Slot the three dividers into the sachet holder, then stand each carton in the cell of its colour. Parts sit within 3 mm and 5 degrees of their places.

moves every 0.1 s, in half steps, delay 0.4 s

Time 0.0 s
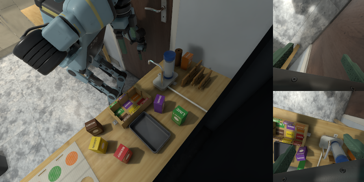C554 R476587379500600500531500595110e423549325 L482697490499600499532501595110e432660546

hold
B500498505
B502493518
B504486535
B505480550
B506477560
B507475565
B507475564
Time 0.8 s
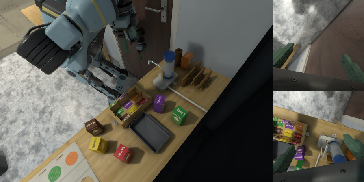C554 R480587381500600499526501597110e430549324 L480697492499600499527501596110e427660545

B506477559
B505481550
B503486535
B502493518
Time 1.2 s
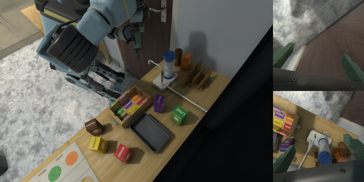C554 R492587389500600500507500600110e454549324 L471697498499600499508501600110e409660540

hold
hold
hold
hold
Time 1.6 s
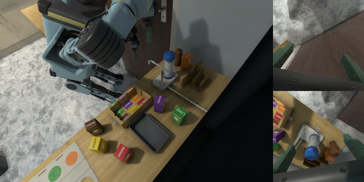C554 R499587394500600500496500600110e468549326 L465697500500600499497501600110e399660536

hold
hold
R502500500500502500460
R512502496500514500460
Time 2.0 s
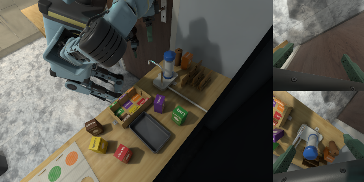C554 R499587395500600500496500600110e468549326 L466697501499600499497501600110e399660536

R524506492500530500460
R540510487500548500460
R550512483500562500460
R554512483500570500463e506496510
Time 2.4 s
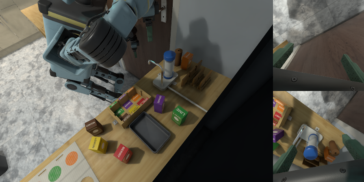C554 R500587394500600500500500600090e468549326 L466697501499600499497501600110e399660536

R556514483500570500500e506494512
R556516483500568500500e508498512
R556520481500570500500e512502514
R554522481498570500500e512504514
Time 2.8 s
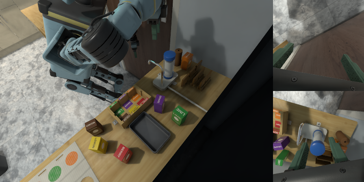C554 R510589391500600500543500590032e469550327 L466697501499600499497501600110e399660536

R556524481498570498500e514504516
R556526483500568498500e516508516
R556528483500570500500e518508520
R556532481500570500500
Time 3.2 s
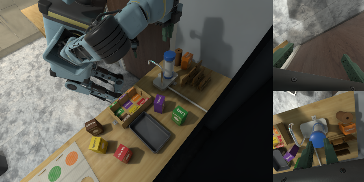C554 R523593387499600500583501556024e472550330 L466697501499600499497501600110e399660536

R556536483500570498500
R554540481500570498500
R554544483498570500500
R554554483498568500500
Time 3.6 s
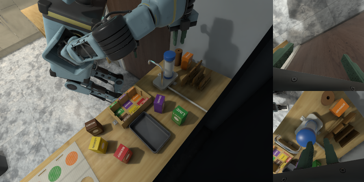C554 R535600383499600500600501506024e476552335 L466697501499600499497501600110e399659536

R554568483500566498500
R544590485500554498500e520536520
R530602491500538498500e518540514
R514588494500520500500e514540506
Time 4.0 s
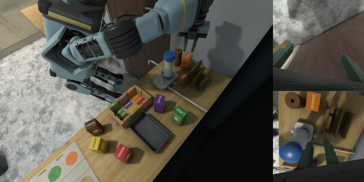C554 R546608380499600500592501460024e479555339 L466697501499600499497501600110e399659536

R504560498
R500530500
hold
hold
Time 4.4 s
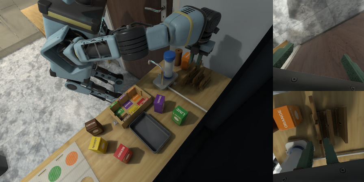C554 R554629377499600500571501429024e485566344 L466697501499600499497501600110e399659536

R500500500
R500502502
R504516506
R506532510500500498500
R504546508
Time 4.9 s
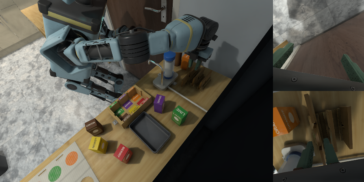C554 R555633377500600500571500430024e486568344 L466697501499600499497501600110e399660536

R502552504
R500548500
R500536498
R500518500
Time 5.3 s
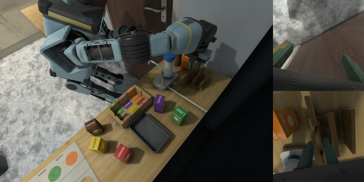C554 R555639379501600500571500430024e487571345 L466697501499600499497501600110e399660536

hold
hold
hold
R500500500500500500476
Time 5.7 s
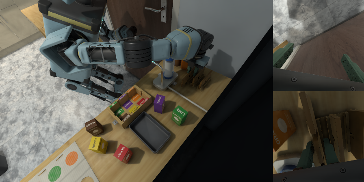C554 R555647379500600500571500429024e487575345 L466697501499600499497501600110e399660536

hold
hold
hold
hold
hold
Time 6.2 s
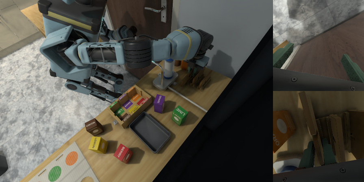C554 R556647379501600500571500429008e487575345 L466697501499600499497501600110e399660536

R500486500
R500464500
R496436492
R488412480
R475406460
R457422435
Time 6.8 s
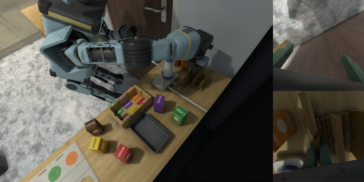C554 R556645379501600500571500430007e487574345 L466697501499600499497501600110e399660536

R442442419500502502500e440460417
R430458413e434472413
R422468416e424484411
R416476420e420506410
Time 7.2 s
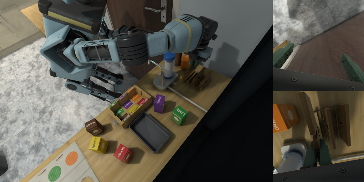C554 R551627373501600500571499430007e480564335 L466697501499600499497501600110e399659536

R409480426e416520414
R403486432e414534420
R399494442e409540428
R391502450500502502500
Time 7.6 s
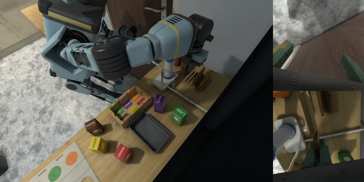C554 R536618354501600500570500429007e464561315 L466697501499600499497501600110e399660536

R387510460
R387516470
R386524480
R386528488
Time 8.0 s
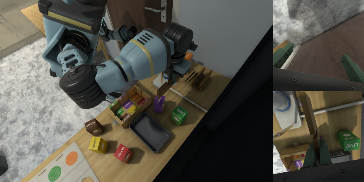C554 R517616341501600500570500429007e449566303 L466697501499600499497501600110e399660536

R388532496
R392536502
R410534504500502502500e416534496
R440532505e440514501
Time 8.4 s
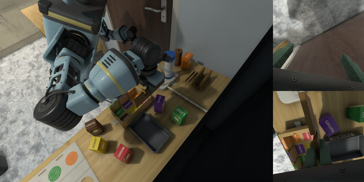C554 R489620333501600500570499428007e422581291 L466697501499600499497501600110e399660536

R470524503
R490510502
hold
hold
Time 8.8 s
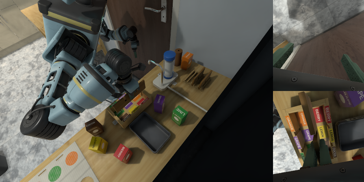C554 R468628334501600500569500428007e405589290 L466697501500600499497501600110e399659536

R504510502504500494500
R506520504508500488500
R504522502506498492500
R500520500
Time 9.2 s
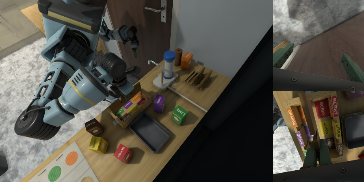C554 R466630334500600500569500428007e403590290 L466697501499600499497501600110e399659536

R496512496
R494504494
R496504496496502504500
R498508500494500508500
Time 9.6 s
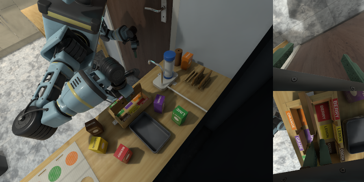C554 R467635334505600504570499428007e399591291 L466697501499600499497501600110e399659536

R500512502494500508500
R502518502496500504500
R500534502498500502500
R500548500
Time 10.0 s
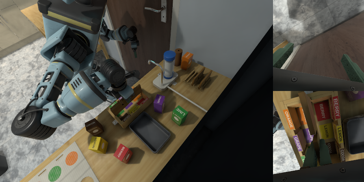C554 R466636334503600502570499428007e400591291 L466697501499600499497501600110e399659536

R500546500
R500534500
R500518500
hold
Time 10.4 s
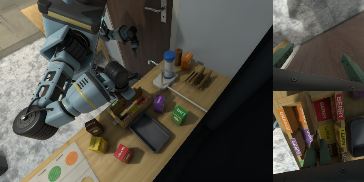C554 R466643334501600500570500428007e402590290 L466697501499600499497501600110e399659536

hold
R500502500500500500517
hold
hold
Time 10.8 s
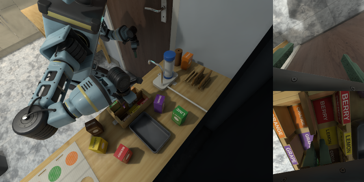C554 R467648334501600500570499428007e402589290 L466697501499600499497501600110e399659536

hold
R500486500
R500464500
R504436502e508502500
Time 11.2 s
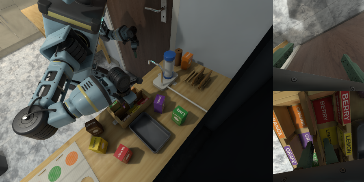C554 R467648334501600500570499428024e402589290 L466697501499600499497501600110e399659536

R510408504e522500498
R530398509
R556406517502500498500
R580422526504500498500
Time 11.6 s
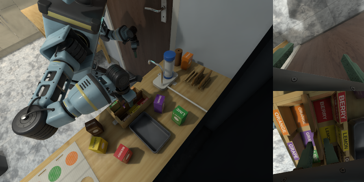C554 R467640334501600500570499428024e402590290 L466697501499600499497501600110e399659536

R595442530504500496500
R605456534504500496500
R611464536504500494500
R611472536506500494500e591462534
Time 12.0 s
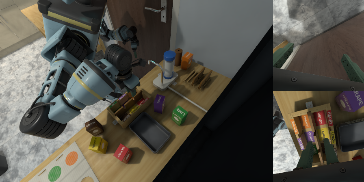C554 R478620338502600502570500428024e417583290 L466697501499600499497501600110e399659536

R613480534506498494500e587464540
R615490534504498494500e583470544
R615500536504500494500e583478550
R613512536504500494500e579486554
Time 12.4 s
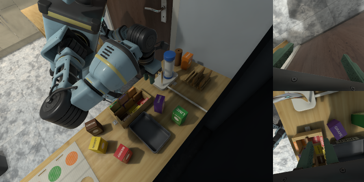C554 R501611346505600505570500428024e439574296 L466697501499600499497501600110e399660536

R613522536504500494500
R611532534504500494500
R609540532504500492500
R607548530504500492500
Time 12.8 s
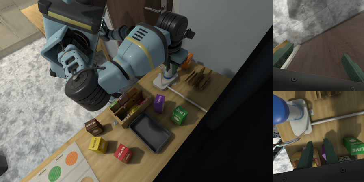C554 R526610354508599509570501429024e458569307 L466697501499600499497501600110e399659536

R605554530504500494500
R599556530504500494500
R590554526502500494500
R578548520502500494500
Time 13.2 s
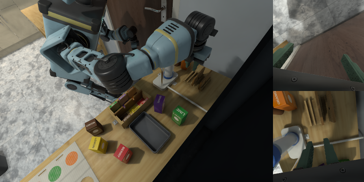C554 R550618362512598513570501429024e474571322 L466697501499600499497501600110e399660536

R560538515
R538526509500500496500
R518514502
hold
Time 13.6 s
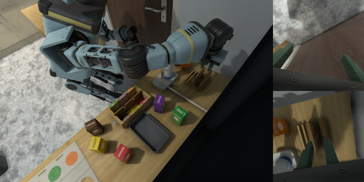C554 R570629369515598516571501429024e486578342 L466697501499600499497501600110e399660536

hold
hold
R502518500
R502536500500498500500
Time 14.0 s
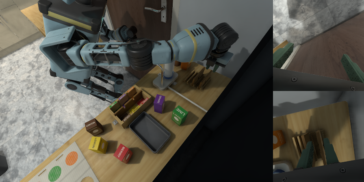C554 R575632370516597517571500429024e489581350 L466697501499600499497501600110e399660536

R500550500
R500554500
R498550500
R500536502500500498500
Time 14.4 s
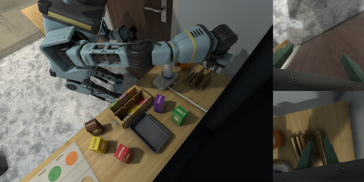C554 R575636370516597517571500430024e489583350 L466697501499600499497501600110e399660536

R500518500
hold
R500500500
hold
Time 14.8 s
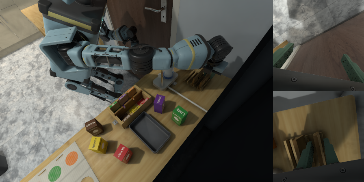C554 R575646370516597517571500430024e489588350 L466697501499600499497501600110e399660536

R500500500500500500476
hold
hold
hold
R500496500
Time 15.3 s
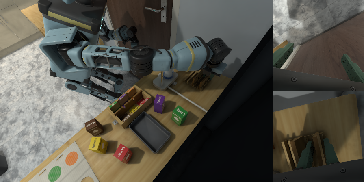C554 R575647370517597517571500430024e489588350 L466697501499600499497501600110e399660536

R500474500
R498448500
R488418498500496500500
R474398493500488502500
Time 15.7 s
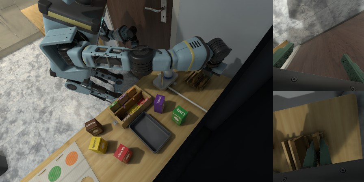C554 R575647370517597517571500430007e489588350 L466697501499600499497501600110e399660536

R452394489500480502500e469436439
R430406487500472500500e460446419
R414416482502464500500e448456413
R404424480502460502500e448470421
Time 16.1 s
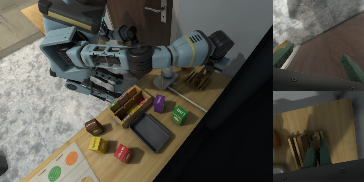C554 R573633370516597517573499432007e487580344 L466697501499600499497501600110e399660536

R398432478500458502500e441478425
R394440478500456502500
R388450476500454502500
R384460474500452502500
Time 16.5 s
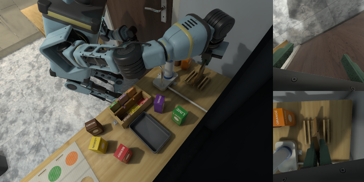C554 R557613366513597520587499450007e477570326 L466697501499600499497501600110e399660536

R382476474500452502500
R380492474500450502500
R378510474500450504500e425520447
R381526472500450504500e421522450
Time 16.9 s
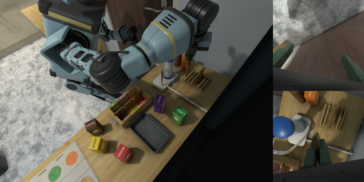C554 R534601361506597522598499481007e463568311 L466697501499600499497501600110e399660536

R384540474500452502500e419532454
R388552474502454502500e417536460
R392560474500456502500
R398566476500458502500
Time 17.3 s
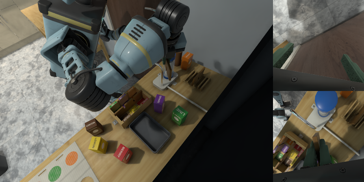C554 R508600355497597522598499518007e446572300 L466697501499600499497501600110e399660536

R404570478500460502500
R414570480500464502500
R438558485500474500500
R466542491500486500500
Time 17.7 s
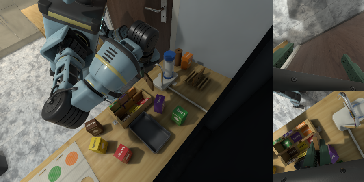C554 R484612349490598520587499550007e428580292 L466697501499600499497501600110e399659536

R486522498500494502500
R496506500
hold
hold
